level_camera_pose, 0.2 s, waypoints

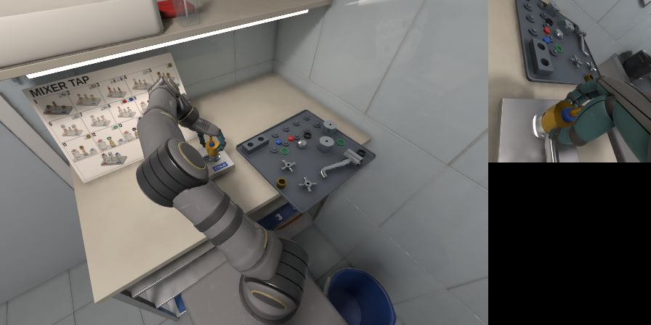R -103 510 500, -1 100 1, 98 1 -22, 36, tips 13 13 105, 20 62 105, 5 61 105. Base. Head -34 50. Camera 591, 0 76 64, 100 0 0
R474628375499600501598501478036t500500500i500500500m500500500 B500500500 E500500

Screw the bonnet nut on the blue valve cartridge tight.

R474627375500600500598500479036t500499500i500501500m500501500 E499500
